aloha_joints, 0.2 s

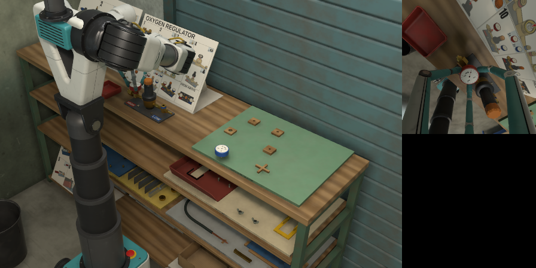R joints 59 -10 -85 84 59 -104 162, 429 219 929, -1 -13 -99, 33 -94 12, 45, tips 0 -28 199, 26 15 200, -24 15 200. Torso joints 497. Base. Camera -761 -1120 1971, 62 52 -59, 64 -77 1
[1.031, -0.182, -1.486, 1.461, 1.026, -1.809, 2.823, 0.26, 0.000, -0.028, 0.199, 0.026, 0.015, 0.200, -0.024, 0.015, 0.200, 0.497, 0.000, 0.000, 0.000]

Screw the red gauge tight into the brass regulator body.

[1.039, -0.186, -1.495, 1.452, 1.038, -1.806, 2.764, 0.27, 0.000, -0.029, 0.199, 0.027, 0.016, 0.200, -0.025, 0.016, 0.200, 0.497, 0.000, 0.000, 0.000]
